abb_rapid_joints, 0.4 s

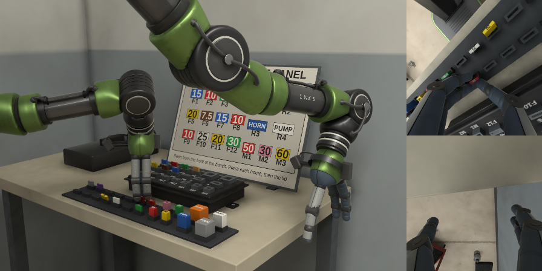R joints 18 38 40 -12 -116 -19, 568 -399 5, 0 0 -100, 100 0 0, 126, tips 0 -75 146, 12 74 147, -12 74 147. L joints -44 5 95 -34 -97 -96, 408 -38 32, -9 -8 -99, 71 70 -12, 6, tips 0 12 145, 12 -12 147, -12 -9 146. Torso joints 753. Base. Camera -225 -773 376, 73 64 -22, 66 -75 -1
T_ROB_R: MoveAbsJ [17.7,37.6,39.9,-12.5,-115.6,-19.2], vmax, fine, tool0;
T_ROB_R: g_MoveTo 126.1;
T_ROB_R: Set_thumb [0.0,-74.8,145.6];
T_ROB_R: Set_index [11.5,73.6,146.7];
T_ROB_R: Set_middle [-11.5,73.6,146.7];
T_ROB_L: MoveAbsJ [-44.4,4.7,94.7,-33.6,-97.2,-96.1], vmax, fine, tool0;
T_ROB_L: g_MoveTo 5.6;
T_ROB_L: Set_thumb [0.0,12.4,145.3];
T_ROB_L: Set_index [11.5,-11.7,146.7];
T_ROB_L: Set_middle [-11.5,-9.0,145.9];
Set_torso [752.6];
Set_base [0.0,0.0,0.0];

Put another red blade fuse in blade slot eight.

T_ROB_L: MoveAbsJ [-44.5,4.8,94.5,-33.6,-97.1,-96.0], vmax, fine, tool0;
T_ROB_L: g_MoveTo 0.0;
T_ROB_L: Set_thumb [0.0,7.4,145.3];
T_ROB_L: Set_index [11.5,-6.7,146.7];
T_ROB_L: Set_middle [-11.5,-7.0,147.0];
Set_base [0.1,0.0,0.0];
